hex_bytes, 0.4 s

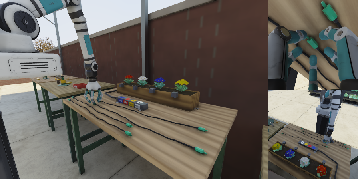R -310 284 904, -3 100 3, 70 4 -71, 50, tips 0 -33 147, 31 -10 147, 20 27 147, -20 27 147, -31 -10 147. Base. Camera 1119, -1 22 97, 100 3 0

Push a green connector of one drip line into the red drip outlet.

8008008008008008009B280077A8067D680F80B8218317FF7DF8317FF82A80F80B800800800
